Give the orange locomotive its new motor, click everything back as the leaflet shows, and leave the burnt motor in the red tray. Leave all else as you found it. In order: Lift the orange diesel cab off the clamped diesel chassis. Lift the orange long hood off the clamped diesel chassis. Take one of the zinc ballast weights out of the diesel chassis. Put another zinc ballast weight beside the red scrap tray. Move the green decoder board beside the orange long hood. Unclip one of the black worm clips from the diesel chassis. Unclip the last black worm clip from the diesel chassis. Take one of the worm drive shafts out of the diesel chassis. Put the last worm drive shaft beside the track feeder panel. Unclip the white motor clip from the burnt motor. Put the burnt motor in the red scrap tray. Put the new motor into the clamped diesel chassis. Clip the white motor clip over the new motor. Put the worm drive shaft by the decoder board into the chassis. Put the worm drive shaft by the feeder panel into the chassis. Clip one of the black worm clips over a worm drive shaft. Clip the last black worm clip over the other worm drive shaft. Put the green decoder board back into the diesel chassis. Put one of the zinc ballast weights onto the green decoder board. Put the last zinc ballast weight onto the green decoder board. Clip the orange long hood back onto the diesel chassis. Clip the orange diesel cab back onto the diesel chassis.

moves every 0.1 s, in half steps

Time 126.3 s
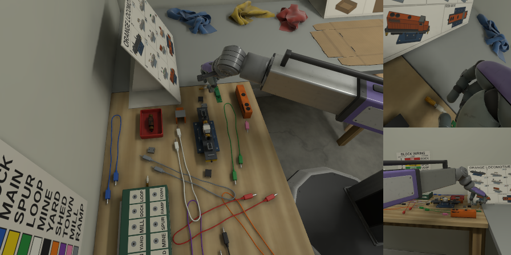C556 R513656404500600500468500595004t517531604i518564605m506537587r492532578l482532570e549606368

R495534512500504500500
R499528506
R500516502
hold
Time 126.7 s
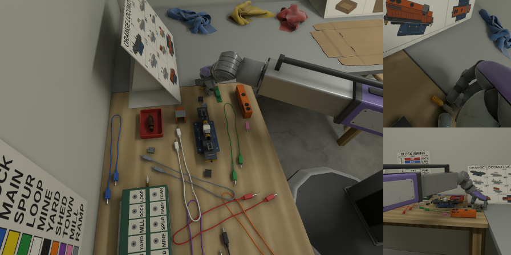C556 R512661405500600500469500595004t518531604i519564604m506537587r492532578l482532570e548611370

hold
Rt500502500i500499500
Rt500505500i500496500
hold
Rt500504500i500496500
Ri501496500
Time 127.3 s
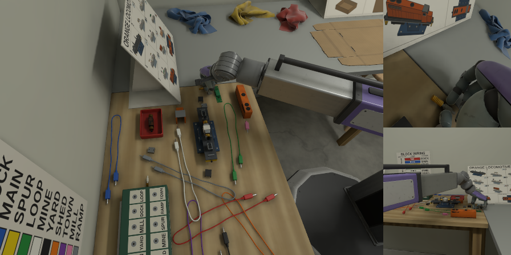C556 R512661405500600500469500595000t518536604i519560604m506537587r492532578l482532570e548611370

Ri501496499
R502500500t500502500i501496499
Rt500503500i500496499
R502500500t500501500i499500500
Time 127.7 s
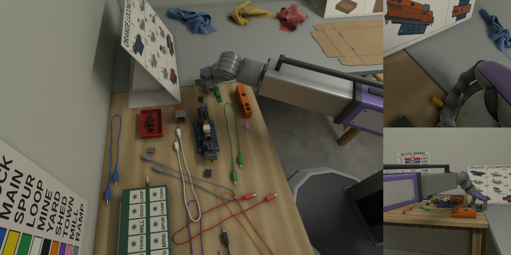C556 R512661405500600500469500595000t518538604i520556603m506537587r492532578l482532570e548611369

Rt500501499i500498499m500499498r500499499l501500499
Rt501502498i501497498m500498496r500499496l501499496
Rt500502498m500498496l502499496
Rt500504498i501496498m500498496r500499496l502499496
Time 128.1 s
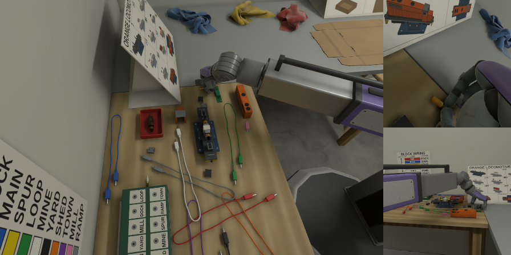C556 R512661405500600500469500595000t518538603i520555603m506535585r492531576l482532568e548611369

Rm500498496r500499496l501499496
Rm500498496r500499496l501499496
R500496500m500499496r500499496l501499496
R500480498500502500500m500499496r500499496l501500497
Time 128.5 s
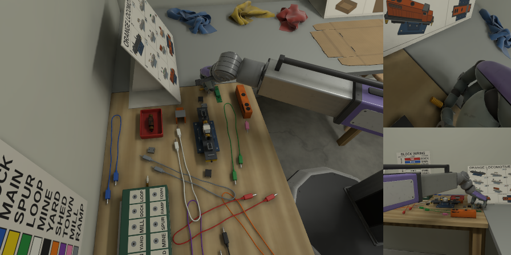C556 R512661405500600500469500595000t517539603i520554602m506533579r492530571l483530562e548611370

R498466496500506500500
R498470496500516500500m500499496r500499496l500501499
R498484496500528500500
R498494496500536500500
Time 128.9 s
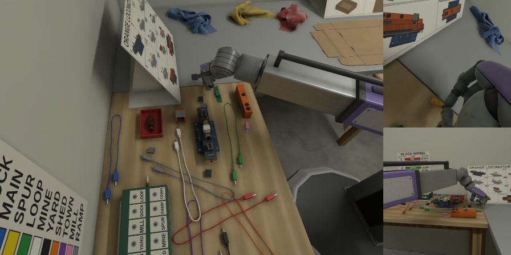C556 R512656404500600500477500597000t517539603i520554603m507532575r492529568l483531560e544607368

R498496496502538500500t501504498m500501498r500500497l501500500
R498496496502536500500
R498496494500536498500
R496496494500536498500
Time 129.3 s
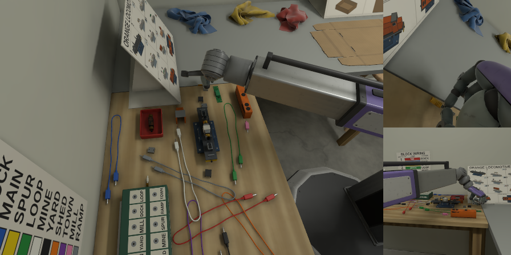C556 R511656403499600501504499600000t518539604i520554603m507533573r492529567l483531559e536606366

R496498494500536500500
R496498496500536500500
R496498496500536500500
R496496496500536500500
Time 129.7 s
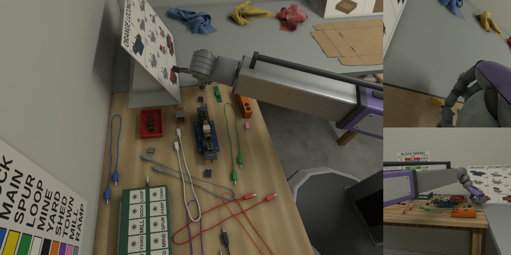C556 R510656402500600501534500594000t518539604i520554603m507533573r492529566l483531559e528606366

R498498496498536500500
R498498496498538498500
R498498496500538498500
R498498496500536500500
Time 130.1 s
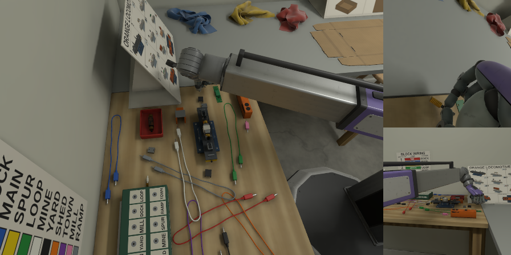C556 R509656401500600500558500581000t518539604i520554603m507533573r492529566l483531559e520606368

R498500496500534500500
R498508496500528500500
R496516496500520500500
R498520496
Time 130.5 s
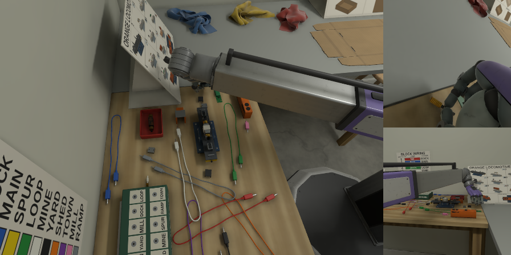C556 R508658401500600501574500568000t518539604i520554603m507533573r492529566l483531559e514608370

R500520498
R502512500
hold
hold
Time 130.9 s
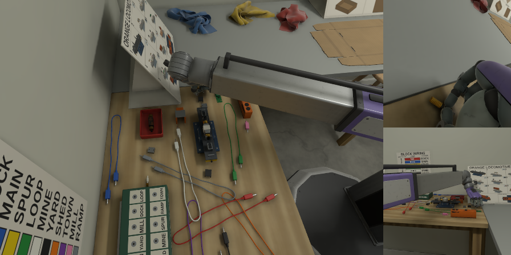C556 R508661400500600500574500567000t518539604i520554603m507533573r492529566l483531559e514611370

hold
R502500500t500502499i500498499r500500499
R502502500t500500499i500500499r500500501l500501500
Rt500499500i500501500r499500500l499500500
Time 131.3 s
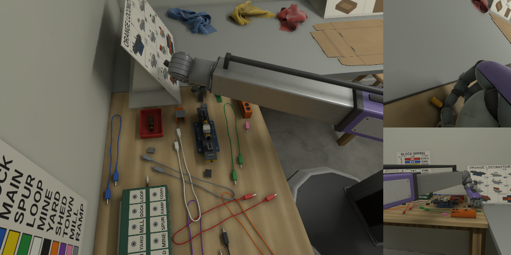C556 R508661400500600500574500567000t518539604i520554603m507533573r493528567l483531559e514611370

Rt500499500r500500499l500499500
Rt500498501i500501501r500500499l501500500
Ri500502501l501500500
Rt500495501i499506502m500500501r500500501l500500501
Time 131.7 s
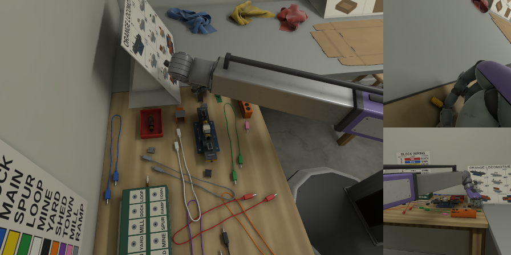C556 R508661400500600500574500567000t518537604i520556603m507533573r492528567l483531558e514611370

R502494500t500492501i498511502m500501507r499501505l500499504
R502478502t500494501i498508502m500502509r499501506l500501509
R504464506t500498500m500503509r499501505
R507462513t500501499m500502507r500501503
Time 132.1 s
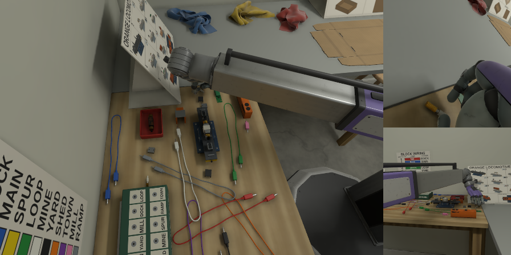C556 R508657401500600500574500567005t518530605i518565605m507535582r492530574l483531566e514608371

R510472519500498500500i500499500r500501503
R507484513500484500500m500501503r500501503l500501502
R504494506500464500500l500501502
R502498500500442500500r500501502l500501502
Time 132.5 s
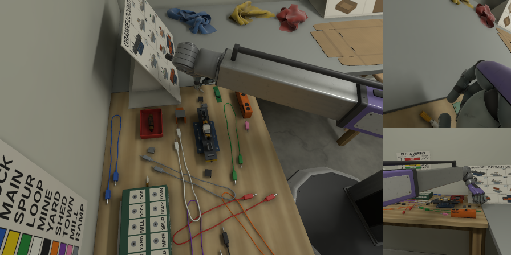C556 R509654404500600500565500576004t518531604i518564605m507536586r492531577l482532568e518605371

R502498500500426500500m500500501l500501502
R502496498500412500500l500500502
R502496500500402502500
R502498500500394502500
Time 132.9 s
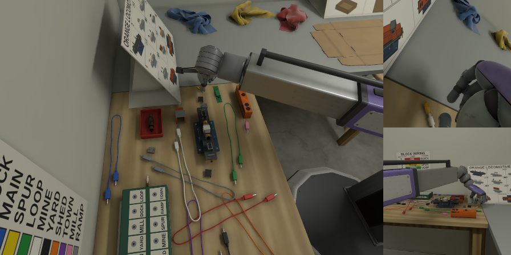C556 R509654404501600499500501600004t518531604i518564605m507536587r492532578l482532570e533605367

R502498500500390502500l500500501
R504498498500390502500
R504496500500390504500
R502496502498390504500
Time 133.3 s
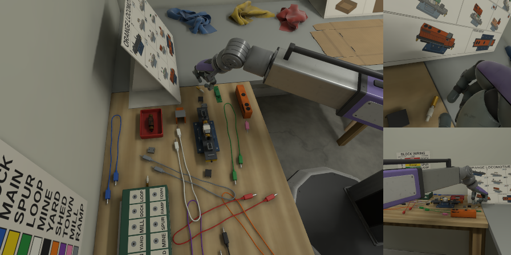C556 R509654403502600500428501570004t518531604i518564605m507536587r492532579l482532570e552605373

R502496502498390504500
R502498502498392502500
R500498502498394502500
R500496500498398502500
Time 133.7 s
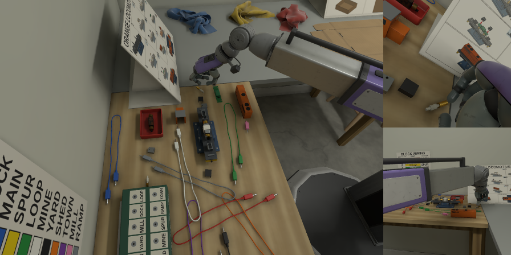C556 R509654404501600501400501500004t518531604i518564605m507536587r492532579l482532570e558605390

R500496500498406502500
R500496500496418502500
R500498500496430500500
R500498500498442500500
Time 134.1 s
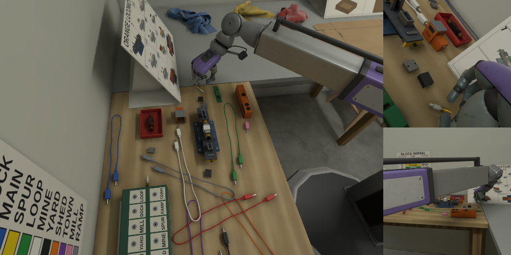C556 R509654404500600501416500446004t518531604i518564605m507536587r492532579l482532570e552605405

R502498500498456500500
R502498500498476500500
hold
hold
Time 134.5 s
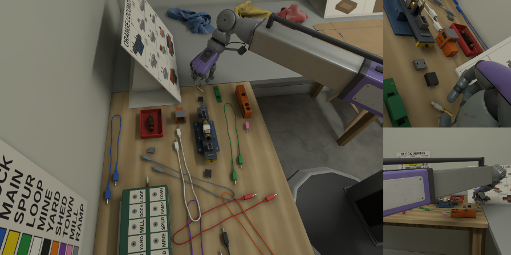C556 R509654404499600500425500434004t518531604i518564605m507536587r492532579l482532570e548605409

R493514493500496498500
R487530485500492498500
R489534487
R496528494
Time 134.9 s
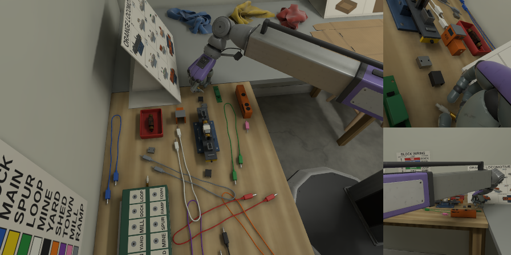C556 R507660402501600500427501432004t518531604i518564605m507536587r492532579l482532570e545609409

R500516498
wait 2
Rt500501500i500499500
Rt500505500i501496499
hold
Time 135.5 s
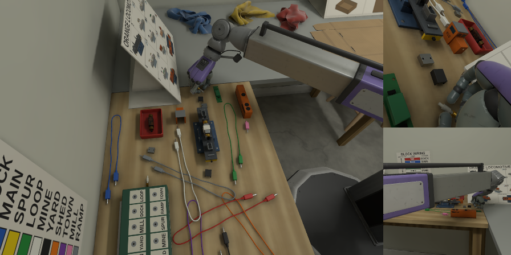C556 R507661401500600500427500432000t518534604i519562604m507536587r492532579l482532570e545611408

Ri501496499
Rt500502500i500496500
Ri500496500
Rt500502500i500496499
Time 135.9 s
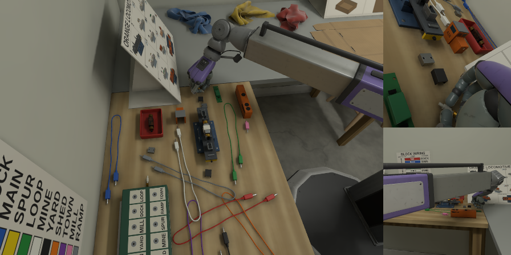C556 R507661401500600500427500432000t518537604i519557603m507536587r492532579l482532570e545611408

Rt500503500i501496499
Rt500504500i501496499
R500500498t500500499i500499499m500500499r500499499
Rt500502497i500497498m500499496r500499496l501500497
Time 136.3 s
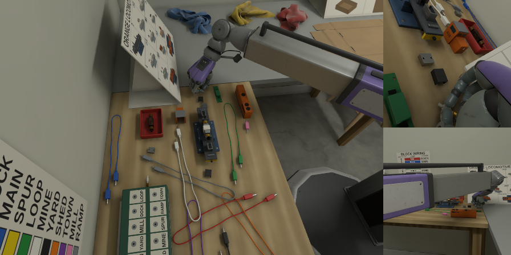C556 R507661401500600500427500432000t517538604i520555603m507536586r492531578l482532570e545611408

Rm500498496l501499496
Rt501504498m500498496r500499496
R502500500m500498496r500499496l501499496
Ri501497498m500498496r500499496l501499496
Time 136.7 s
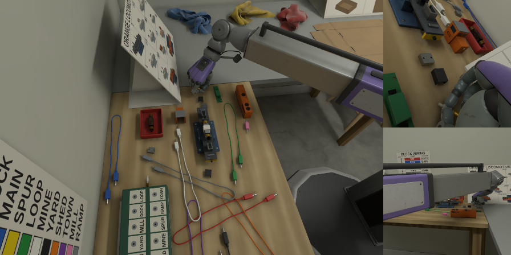C556 R507661401500600500427500432000t518539603i520554602m507534582r492530574l483531566e545611408

Rm500499496r500499496
Rm500499496r500499496l501500497
Ri500497499m500499496r500499496
hold
Rm500500497r500500496l500501498
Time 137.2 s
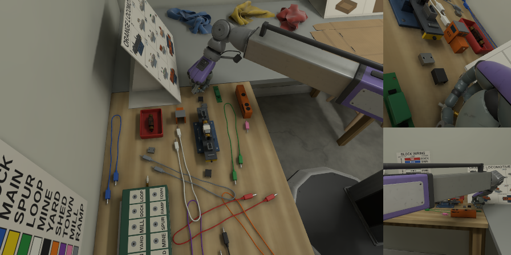C556 R507662401500600500427500432000t518539603i520554602m507532576r492529569l483530561e545611408

hold
R502494500
R502478500m500500498r500500497
R500458498
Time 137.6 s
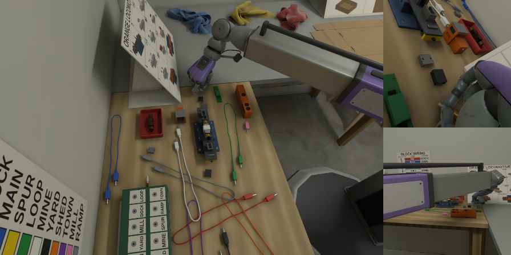C556 R507660402500600500427500432000t518539603i520554603m507532574r492529567l483531559e545610408

R501440490498504500500
R502436478496508500500
R503450458494518499500
R503464440492528497500
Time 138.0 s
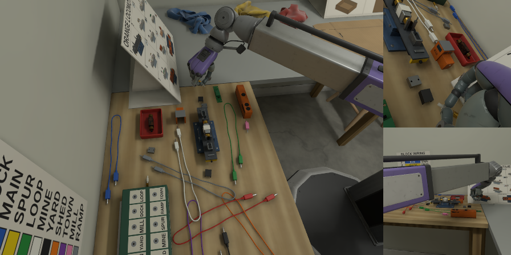C556 R507648397501600498422499437000t518539603i520554603m507532572r492529566l483531559e547600404

R504472431490532495500
R504472429490532495500
R504472427488532495500
R504474429488532495500
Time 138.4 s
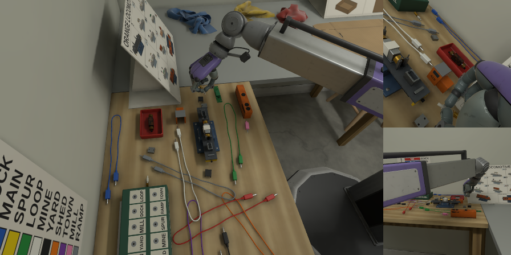C556 R508643382503599490410498457000t518539603i520554603m507532572r492529566l483531559e551596390

R504474429490534497500
R504474429490534497500
R505478433490532495500
R505488439490528495500
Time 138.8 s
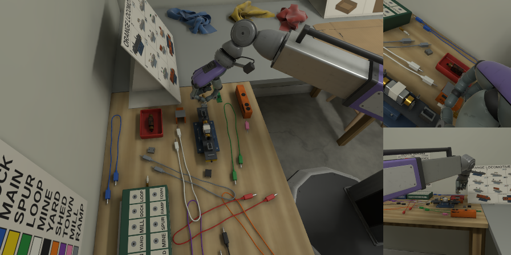C556 R508638369503598482403499477000t518539603i520554603m507532572r492529566l483531559e556593374

R504516457494520499500
R502544476
R501550492498502500500
R500540498
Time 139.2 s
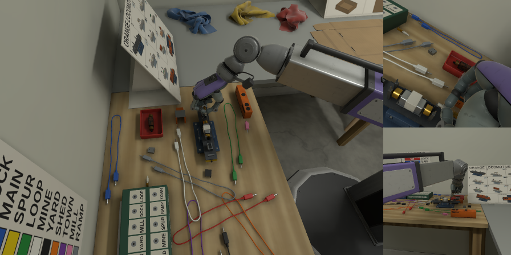C556 R509645361502597478401500489000t518539603i520554603m507532572r492529566l483531559e558599368

R502522500
hold
hold
hold
R500500502
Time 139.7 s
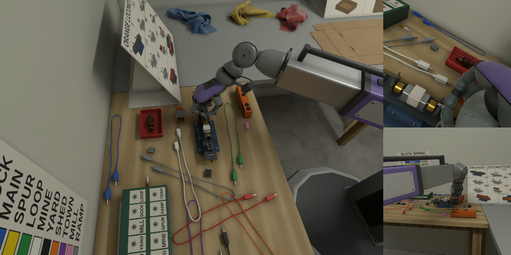C556 R509648361502597477401500489000t518539603i520554603m507532572r492529566l483531559e558601368

R498500502
R498500500
R500502500
R502506500
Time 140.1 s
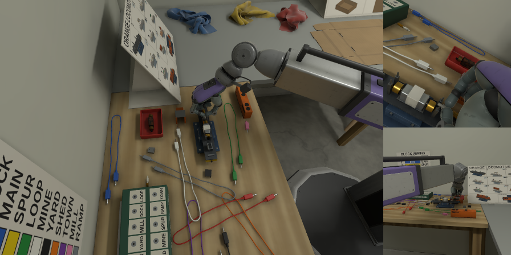C556 R508648361502597477401500489000t518539603i520554603m507532572r492529566l483531559e557602368

R502510500
R502510500
R500510500
hold
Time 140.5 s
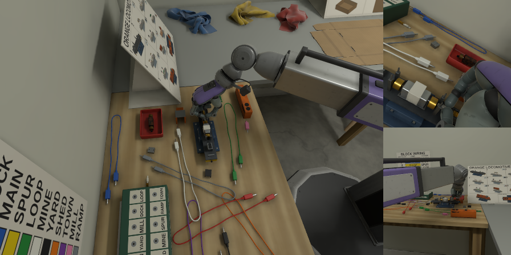C556 R508650361502597477401500489000t518539603i520554603m507532572r492529566l483531559e557604368

R502502500
Rt499502499i500498499m500500501r499500499l501500502
Rt499501500m500501503r499501501l501500503
Ri500499499r500500501l500500502
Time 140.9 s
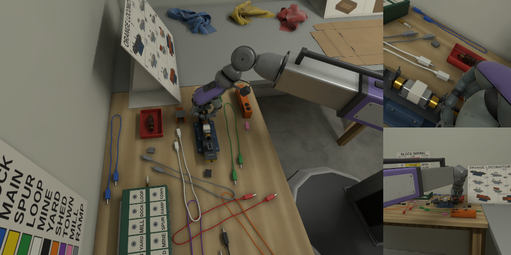C556 R508651361502597478401500489000t518539603i519554603m507533573r492529567l483531559e558604368

Rt500501500m499500500l500500501
R500498500500498500500t501500500i500501500m500499498r500500498l500500499
Rt500499500r500500498
Rt500498500
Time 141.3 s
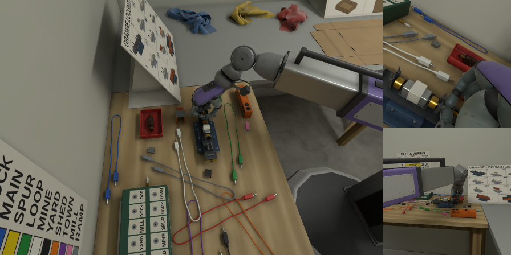C556 R508651361502597478401500488000t519539604i520555603m507532573r492529567l482531559e557604368

Ri500502501
Rt500496500i500503501
Rt499492500i498508502m500501503r500500503l500500502
R502494500t499492501i498508501m500502509r500500505l500500507
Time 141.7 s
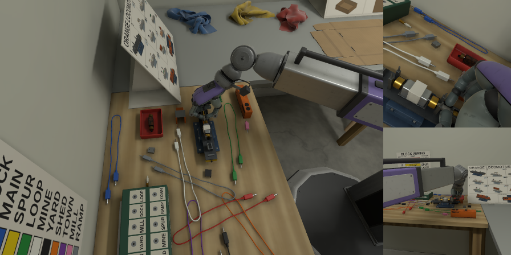C556 R508651361502597478401500488000t518534603i519559604m507532573r492529567l482531559e557604368

R502476500t500496501i499506501m499502509r500499506l500501506
R498458496t500500501m499502506r499500505l500500504
R480458474504500500500t500502500m499502505l500500505
R459472447508500501500m500501503r499501503l500500505
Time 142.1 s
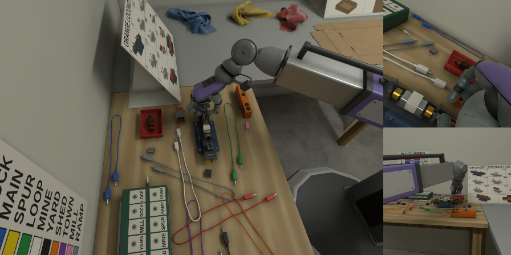C556 R508645360502597478401500488004t518530604i518565605m506534582r492529573l482531565e556598366

R444490428510500501500m500501503
R437502421510500501500m500501503r500501502
R435508417510502501500r500501501l500501502
R435510417510502503500r500501501
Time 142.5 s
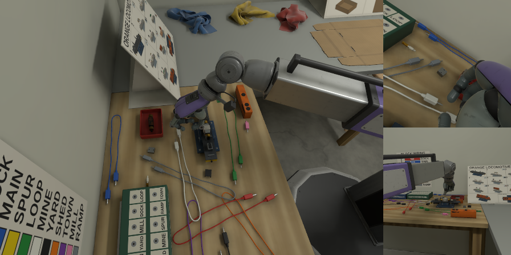C556 R494644343502599486401501489004t518531604i518565605m506536586r491530577l482531569e544597350

R435510417510500503500r500501501
R437510417510500503500
R437510417510500503500
R435510417512500503500
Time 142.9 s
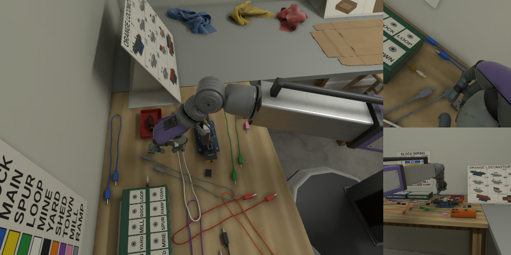C556 R482647328501600493401500489004t518532604i518565605m506536587r491531578l481532570e531599332

R440514425510500503500
R448518434508502501500
R470526458
R489530483502500502500
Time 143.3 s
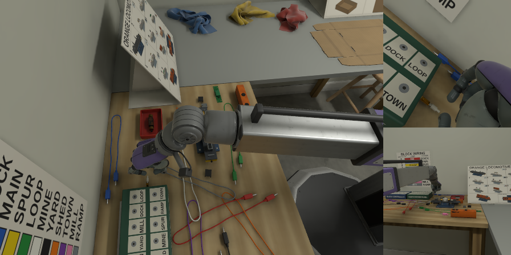C556 R469650313501600500401501490004t518532604i518565605m506536587r491531578l482532570e521602318

R500520498
R502506502
hold
hold
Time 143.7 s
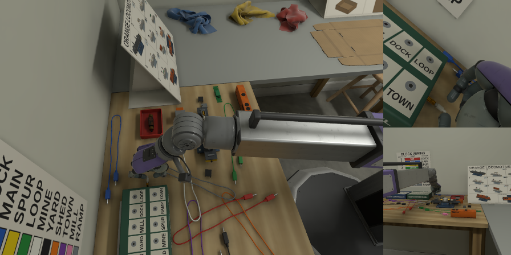C556 R469654312500600500401500490004t518532604i518565605m506536587r491531578l482532570e521605318

hold
hold
R502496502
hold
R502496502
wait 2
R492514501500504500500
R482530499500508500500
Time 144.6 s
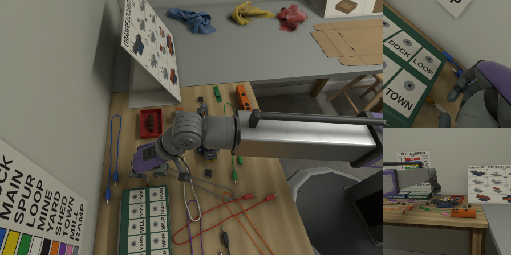C556 R468655312500600500400500491004t518532604i518565605m506536587r491531578l482532570e521606318

R484534499
R494528500
R500516500
hold
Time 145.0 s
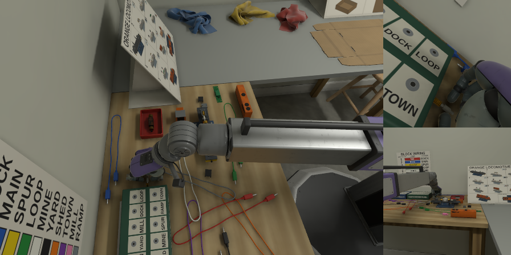C556 R466661312500600500400500493004t518532604i518564605m506536587r491531578l482532570e518611317

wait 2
Rt500503500i500497500
Rt500505500i500496500
R504500500
Ri501496500
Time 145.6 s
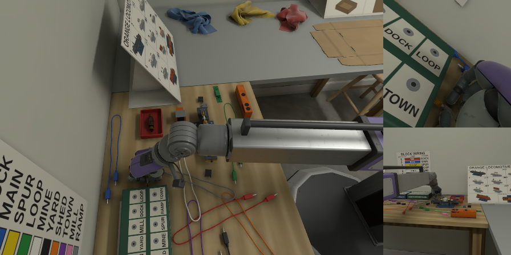C556 R466661312500600500400500493000t518535604i519561604m506536587r491531578l482532570e518611317

Ri501496500
R502500502t500501500i501496499
Rt500502500i500496499
Rt500503500i500496499
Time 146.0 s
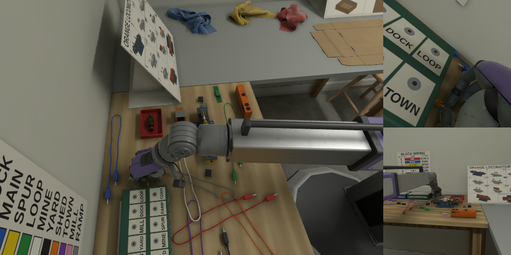C556 R466661312500600500400500493000t518537604i519556603m506536587r491531578l482532570e518611317

Ri500496499
Rt500500499i500499499m500500499r500500499l501500500
Rt500502498i501497498m500499496r500499496l501500497
Rm500498496l502499496
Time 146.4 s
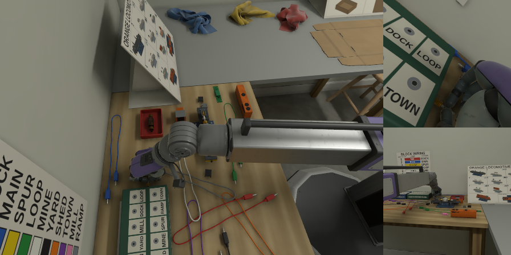C556 R466661312500600500400500493000t518538604i519555603m506536585r491531577l482532569e518611317

Rt500504498m500498496r500499496
Ri500497498m500498496r500499496l502499496
Rm500498496r500499496l501499496
Rm501499496r500499496
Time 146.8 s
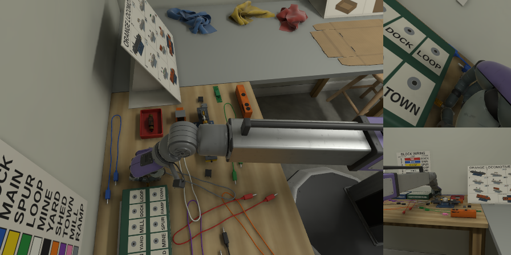C556 R466661312500600500400500493000t518539603i520554602m506533580r492530573l483531564e518611317

Rm501499496r500499496l501500497
R502486502m500499496r500499496
R504464504
R525452514m500500497r500500496l500501498
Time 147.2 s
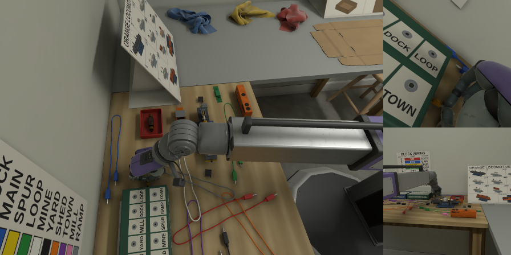C556 R466659312500600500400500493000t518539603i520554602m507532576r492528569l484530560e519609317

R555450532
R580460548
R589464553500498500500
R591468555m500500499r500501498
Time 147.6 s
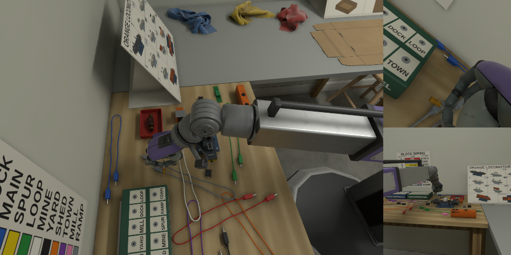C556 R480650321500600500400500493000t518539603i520554602m507532574r492529567l483531558e533601324

R595468554
R595466556500498500500
R595468554
R589476553500498498500
